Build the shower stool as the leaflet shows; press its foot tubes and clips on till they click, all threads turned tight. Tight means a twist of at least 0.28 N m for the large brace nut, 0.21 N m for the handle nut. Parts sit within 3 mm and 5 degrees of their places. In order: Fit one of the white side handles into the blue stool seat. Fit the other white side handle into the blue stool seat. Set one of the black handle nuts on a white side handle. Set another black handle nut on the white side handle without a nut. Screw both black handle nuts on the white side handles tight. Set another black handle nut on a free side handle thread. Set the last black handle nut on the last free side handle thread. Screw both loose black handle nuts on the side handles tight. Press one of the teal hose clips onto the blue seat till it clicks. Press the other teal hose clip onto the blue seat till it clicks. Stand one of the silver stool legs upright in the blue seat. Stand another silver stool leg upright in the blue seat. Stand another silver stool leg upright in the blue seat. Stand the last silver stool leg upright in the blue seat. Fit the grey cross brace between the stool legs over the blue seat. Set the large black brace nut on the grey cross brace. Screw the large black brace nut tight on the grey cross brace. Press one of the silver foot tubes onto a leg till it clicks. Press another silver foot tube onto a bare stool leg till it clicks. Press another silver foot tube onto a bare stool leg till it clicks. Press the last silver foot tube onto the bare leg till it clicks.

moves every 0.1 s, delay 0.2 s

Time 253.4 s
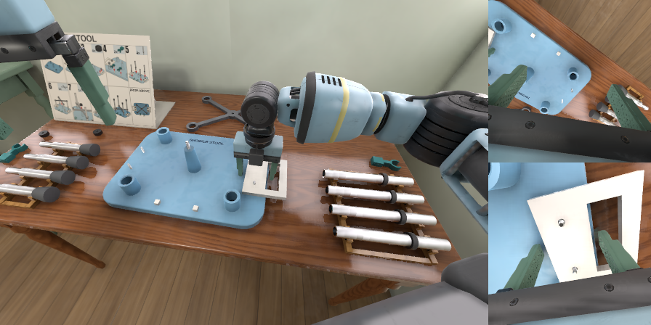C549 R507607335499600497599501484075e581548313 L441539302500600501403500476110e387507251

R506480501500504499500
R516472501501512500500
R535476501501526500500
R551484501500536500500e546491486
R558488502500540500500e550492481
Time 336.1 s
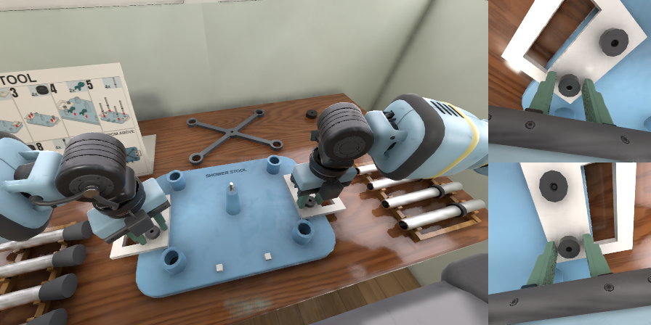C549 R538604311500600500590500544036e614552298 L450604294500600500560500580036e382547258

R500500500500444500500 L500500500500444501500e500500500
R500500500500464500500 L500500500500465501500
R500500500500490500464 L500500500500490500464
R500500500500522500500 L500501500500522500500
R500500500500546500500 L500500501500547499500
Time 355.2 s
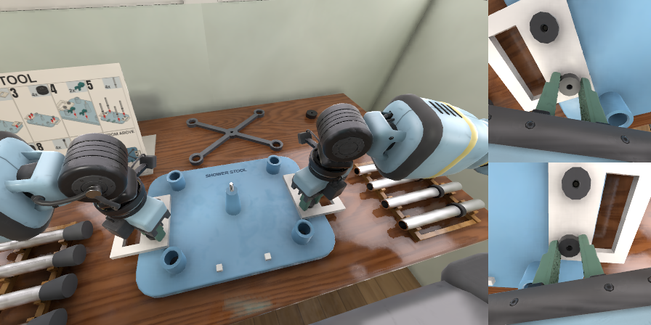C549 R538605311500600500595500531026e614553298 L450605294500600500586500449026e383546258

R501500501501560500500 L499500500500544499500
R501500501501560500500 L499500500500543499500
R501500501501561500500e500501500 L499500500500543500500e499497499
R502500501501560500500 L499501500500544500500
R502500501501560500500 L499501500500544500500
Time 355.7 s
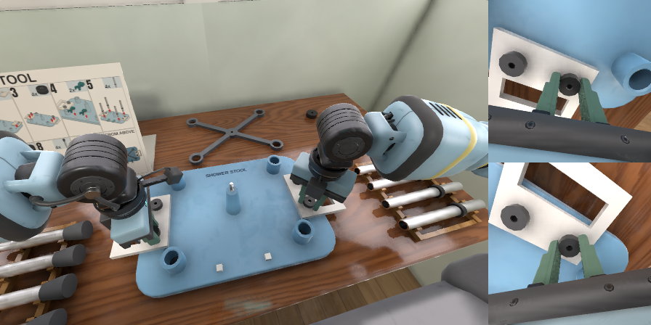C549 R538604311499600500570500429026e614554298 L451605294500600501523500403026e383544258

R502500501500561499500e500501500 L499501500500544500500
R501500500500560499500 L499501501500544500500
R501500500500560500500 L499501501500544500500e500497500
R501500500501561500500 L499501501500543500500
R501500500501560500500 L499501501500543500500
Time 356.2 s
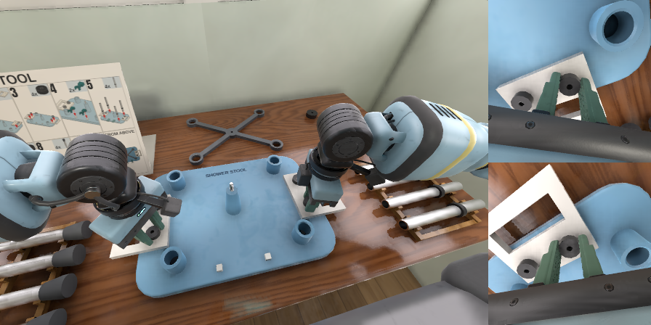C549 R538605312499600500467500405025e614555297 L451605294500600500445500416026e383544258

R501500500500560500500e500501500 L499501501500544499500
R501500500500560500500 L500501500500544499500e500497500
R501500500500560500500 L500501500500544500500
R501500500501560500500 L500501500500544500500
R500500500500485500500 L500500500500489500500
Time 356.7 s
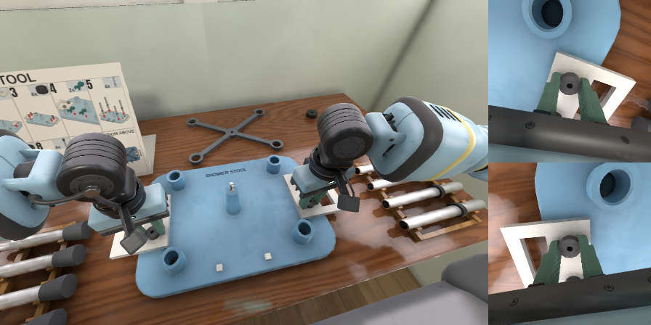C549 R538604311499600500401499487025e614556297 L450605294501600500402501480025e383543258

hold
hold
hold
hold
R500500500500522500500e499497501
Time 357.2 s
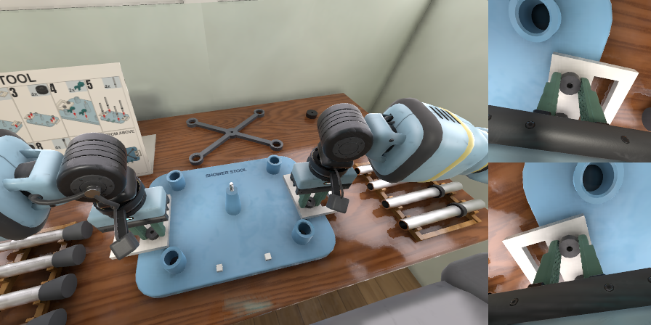C549 R538605312499600500401499485025e614557297 L450605294500600500402500479025e383544258

R500500500500543500500
R500500500501552500500
R500500500501551500500
R500500500500496500500 L500500500500500500500
hold
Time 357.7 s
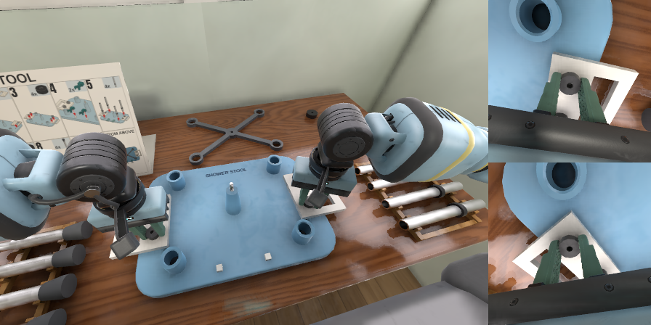C549 R538604311499600500409500541025e614557297 L450604294500600500402500479025e383543258

hold
hold
hold
R500500500500505500500 L500500500500506500500
R500500500500511500500 L500500500500513500500
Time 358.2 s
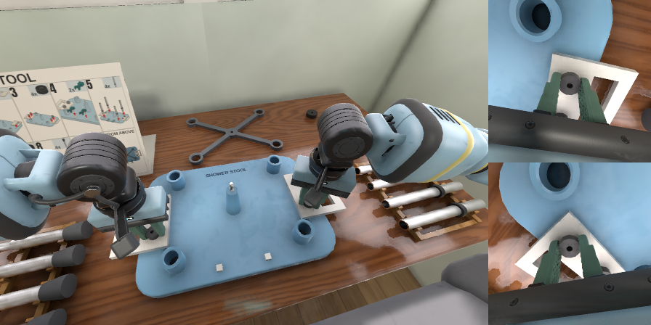C549 R538604312499600500405499530025e614557297 L450604294500600500402500479025e383543258

R500500500500516500500e501498500 L500500500500516500500
R500500500500516500500 L500500500500516500500
R500500500500511500500 L500500500500511500500
hold
hold
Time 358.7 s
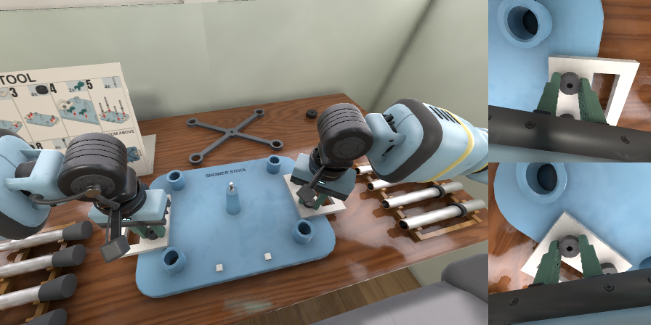C549 R538604312499600500412499547025e614557297 L450605294500600500400500499025e383544258

R500500500500502500520 L500500500500502500520
hold
hold
hold
R501497500 L500497500500500500500
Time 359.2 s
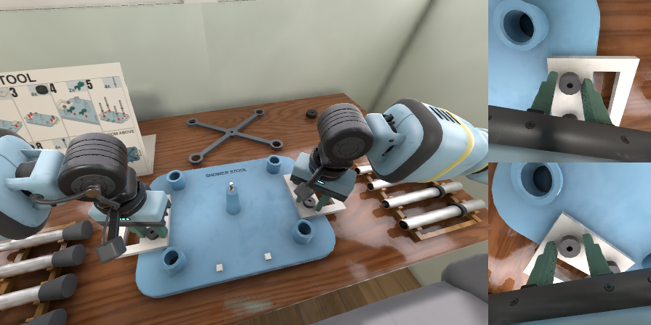C549 R538604312499600500413499549045e614557297 L450605294500600500400500501045e383544258

R504485503500497500500 L498484499500496500500
R510473508500492500500 L496472499500491500500
R524477518500481500500 L491475497500480500500
R538488528499471500500 L487485495500470500500e491490489
R545496533499465500500 L485492495500465500500e488493486
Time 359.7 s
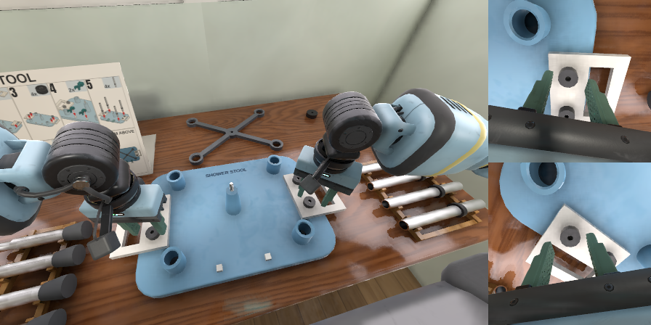C549 R541597314499600500409499542045e617553295 L449597294500600500400500492045e381540257

R546497534500464500500 L484494495500464500500e489495486
R546498534500463499500 L484495495499463501500
R546499533500463499500 L484495495499463501500
R546500534500463500503 L484495495500463500500
R546499534500463500500 L484495494500464500500
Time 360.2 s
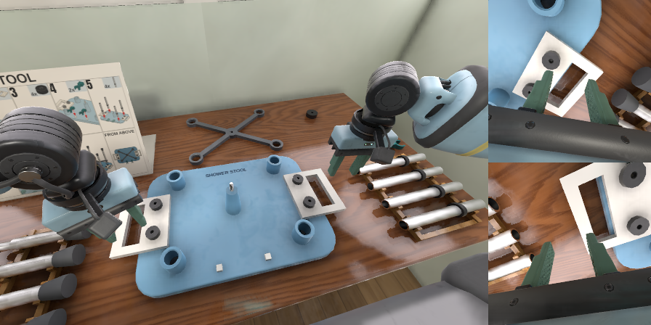C549 R565595332499600499402499479045e627550286 L441593291500600500426500433045e375537249

R546498533500463499505e503494497 L484495494500464501500e491495486
R546498533500463499500 L484495495500464501500e492494486
R545499534500463500500 L485495495500465500500
R544499534500464500500 L487496496500470500500
R543499533500465500500 L490497497499476500500
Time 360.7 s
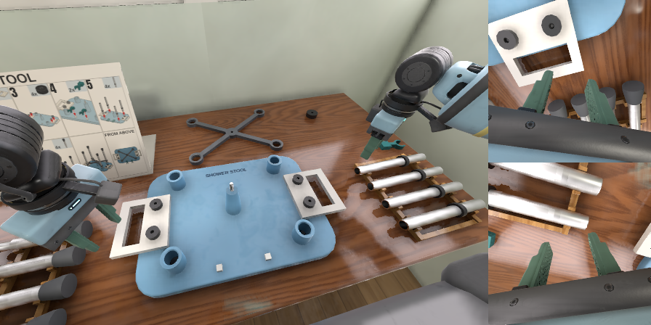C549 R590594350500600499437499423050e629548285 L432590288500600501484500401045e370536241

R542499532500465500500 L494498498499485500500
R541501532501466500500
R535506528501470500500
R524517519501480499500
R511522510501489499500
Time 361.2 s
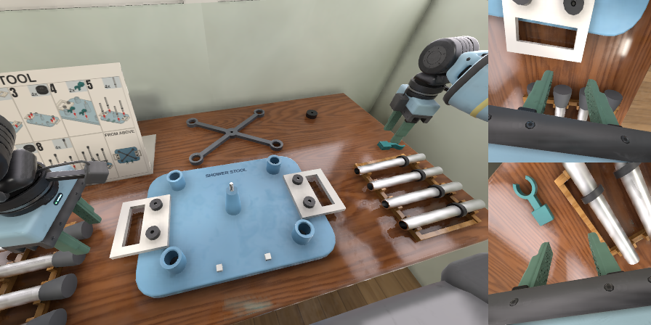C549 R613594368499600499494499400050e621548293 L429589287500600500515500401045e369536239

R504515504
hold
hold
hold
hold
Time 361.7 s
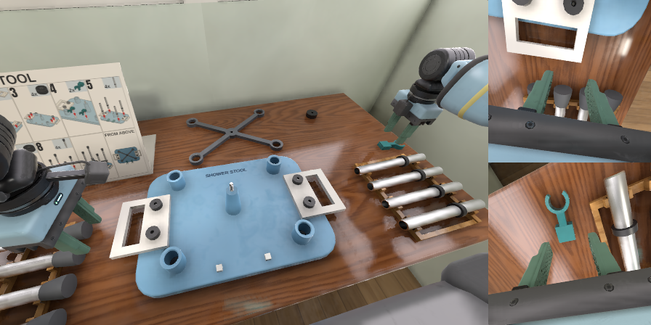C549 R617601372500600500509500400050e619550295 L429589287500600500514500401045e369536239

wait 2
L501500499
hold
L500500500
hold
R500505501
R500518504
R500528505499501499500
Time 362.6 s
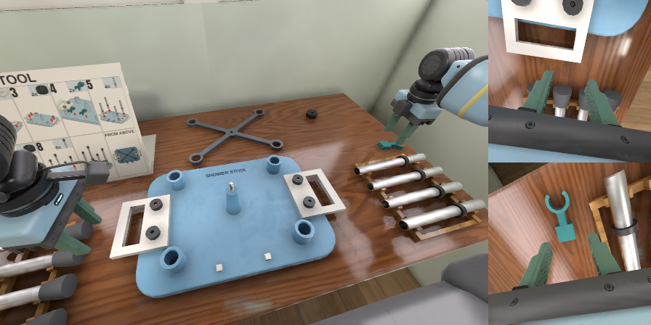C549 R617601372500600500508500400050e619550295 L429589286500600500514500401045e369536239

R500529504
R500522501e497505502
R500511500
hold
L500500500
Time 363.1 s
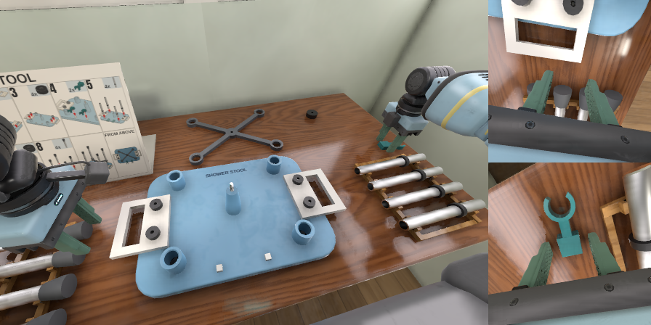C549 R617613373501600499508499400050e616553296 L429589286500600500514500401045e369536239

R500500500501500500460
R500500500500500500460
R501500500500500500460
hold
hold
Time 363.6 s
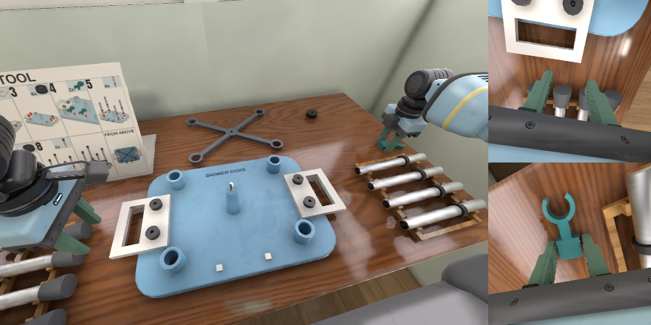C549 R617613373500600499507499400028e616553296 L429589286500600500514500401045e369536239

hold
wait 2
R494487497500502500500
R485476493500504500500
R470475485500509500500
R457482477500514500500
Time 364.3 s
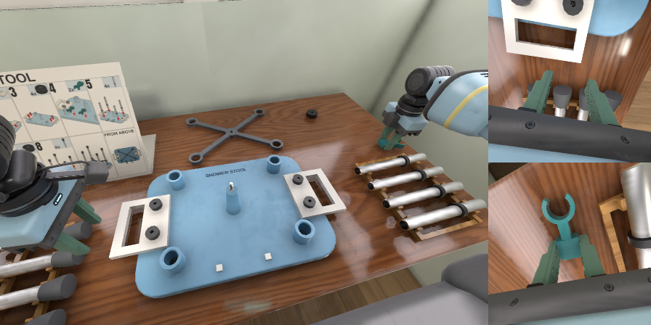C549 R614608372501600500505500400027e618552295 L429589286500600500514500401045e369536239

R450487474500517500500
R448488473500517501500
R448488473500517501500e503496498
R448488473500517501500
R448487473499518500500
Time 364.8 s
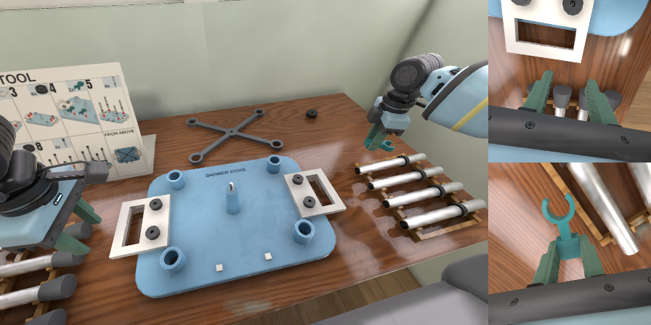C549 R589600358501600501476501403027e624551289 L429589286500600500514500401045e369536239

R447488473499517500500
R447488474500517501500
R448488474500517501500e486498513
R448488474500517500500e483497515
R449488474500516500500e479498517
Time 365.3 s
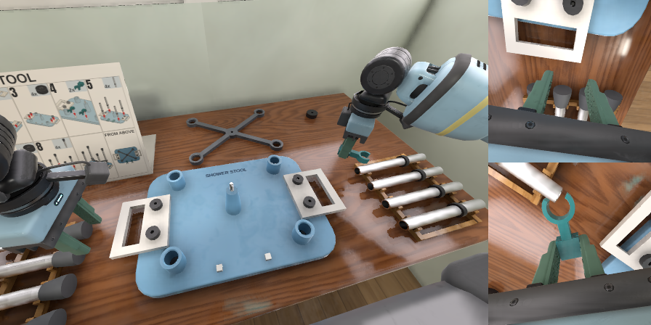C549 R562593344500600500447500415027e620550294 L429589286500600500514500401045e369536239

R457489478500514500500
R468492483500511501500
R482496491500506501500
R494499497
R500500500499501500500
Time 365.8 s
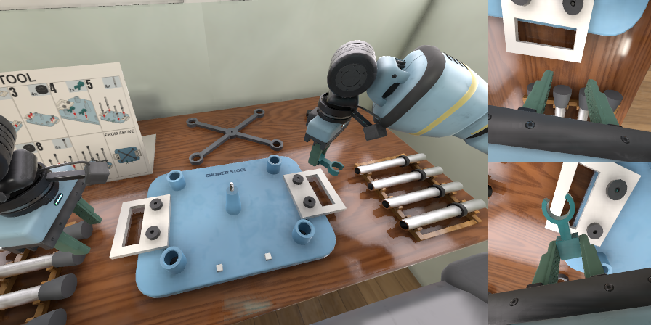C549 R542589333500600500430500429027e611550301 L429589286500600500514500401045e369536239

hold
R500500500500500500500
B499500500
B492496500
B478490500
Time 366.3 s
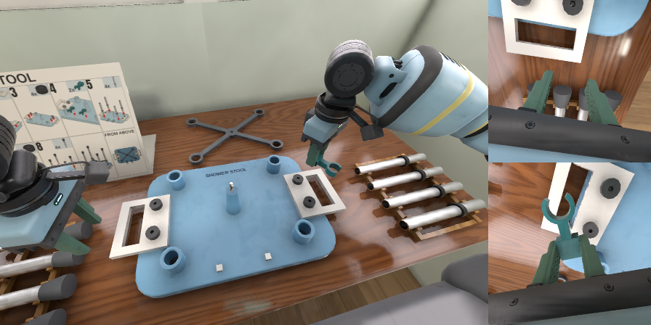C549 R542589333500600500429500429027e610550301 L429589286500600500514500401045e369536239

B463484500
B454480500
B451478501
B455480501
B465484500
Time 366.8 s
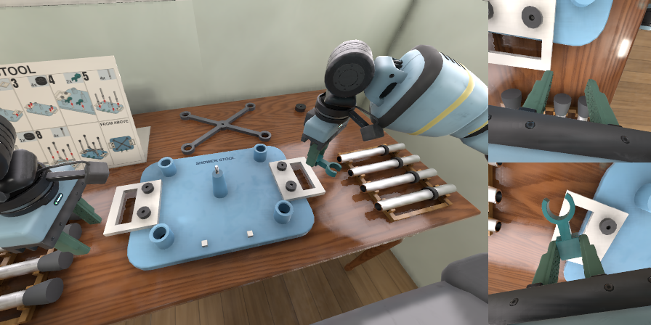C548 R542589333500600500430500429027e610550301 L429589286500600500514500401045e369536239

B480491500
hold
hold
hold
hold
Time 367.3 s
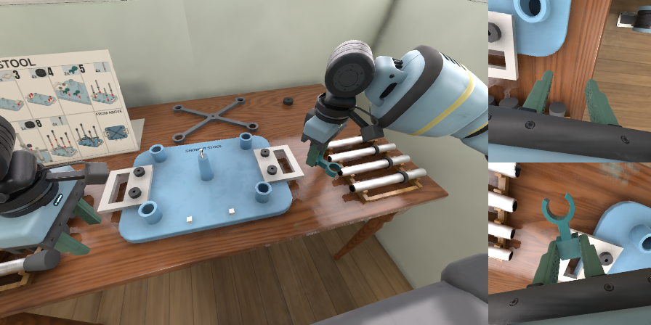C549 R542589333500600500430500429027e610550301 L429589286500600500514500401045e369536238

hold
hold
hold
R487496493500504500500
R472492485500509500500
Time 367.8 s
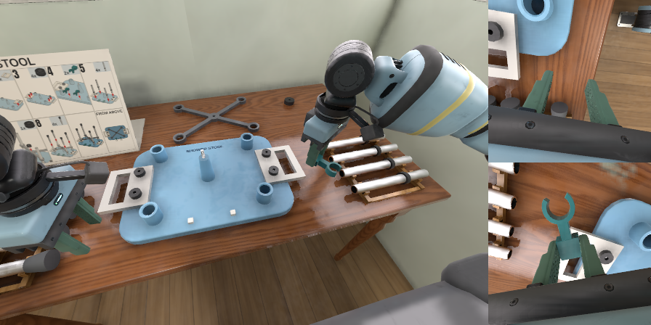C549 R542589333500600500430500429027e610550301 L429589286500600500514500401045e369536239

R459490479500513500500e473488516
R452491476500515500500e469485517
R449494475501516500500e461490518
R448499474500517501500e459488516
R450507474500517501500e459491513
